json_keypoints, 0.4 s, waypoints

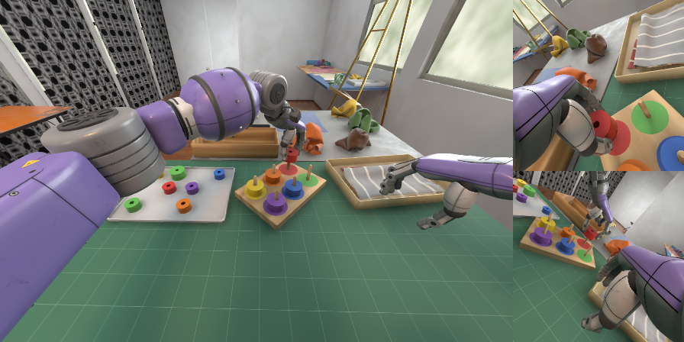R 433 -274 122, 16 7 -98, 92 36 18, 60, tips 15 9 125, 21 84 125, 4 84 125, -13 85 122. L 674 -106 85, 0 0 -100, -69 73 0, 41, tips 15 -18 124, 24 -73 125, 6 -74 125, -11 -43 56. Base. Head 0 37. Camera 220 0 362, 80 0 -60, 0 -100 0
{"right": {"points": [413.8, -282.5, 240.2, 396.9, -288.8, 115.0, 469.9, -260.0, 129.1], "thumb": [15.0, 9.4, 124.6], "index": [20.7, 84.3, 125.3], "middle": [3.9, 84.0, 125.4], "ring": [-12.9, 84.7, 121.8]}, "left": {"points": [674.7, -106.5, 204.6, 653.6, -84.5, 84.6, 695.2, -128.5, 84.5], "thumb": [15.3, -18.0, 124.2], "index": [23.5, -72.8, 125.0], "middle": [6.3, -74.3, 124.9], "ring": [-10.8, -43.2, 55.6]}, "base": [0.0, 0.0, 0.000], "head": [0.000, 0.649]}

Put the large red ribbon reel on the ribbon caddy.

{"right": {"points": [413.6, -282.5, 240.3, 396.8, -288.8, 115.1, 469.8, -260.0, 129.2], "thumb": [15.0, 9.7, 124.6], "index": [20.7, 84.4, 125.3], "middle": [3.9, 84.1, 125.4], "ring": [-12.9, 84.8, 121.8]}, "left": {"points": [673.8, -107.4, 193.8, 657.6, -90.9, 73.8, 689.0, -124.0, 73.7], "thumb": [16.7, -32.6, 121.4], "index": [22.8, -65.0, 124.3], "middle": [6.3, -67.0, 123.1], "ring": [-10.8, -43.3, 55.6]}, "base": [-0.1, -0.2, 0.000], "head": [0.002, 0.649]}
